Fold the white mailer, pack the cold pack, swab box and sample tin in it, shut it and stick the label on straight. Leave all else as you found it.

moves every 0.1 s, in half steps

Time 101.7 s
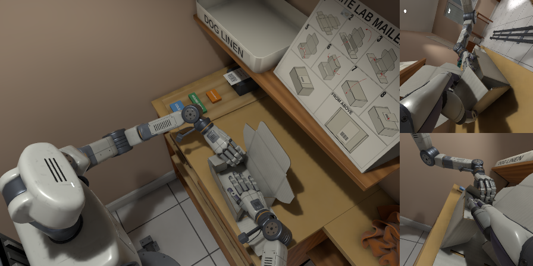C555 R516776361471588537472455585028t552605574i527643597m504653602r483642601l460623585e517741247 L509758400555583492463533587060t517490624i521414626m504415625r488411621l472415609e400748415

L506508499
hold
hold
R502528494
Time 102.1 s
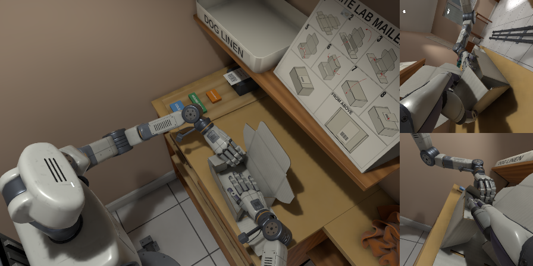C555 R516776361471588537472455585028t552605574i527643597m504653602r483642601l460623585e517741247 L509758401555583492464532587060t517490624i521414626m504415625r488411621l472415609e401748415

R503528487
R506528479
R507528475
R508528473
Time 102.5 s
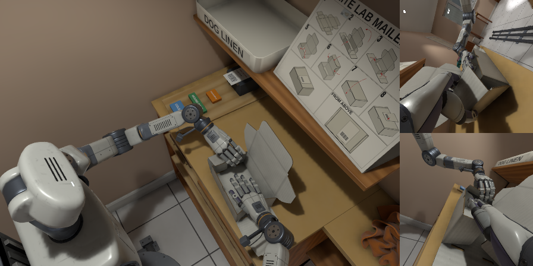C555 R517775358472588537471455585028t550605574i527643597m504653602r483642601l460623585e517741244 L509759401555583492464533587060t517489624i521414626m504415625r488411621l472415609e401748415

R506528472
R503530480 Li499505500r500503500
R501530488
R499530494 Li500504500
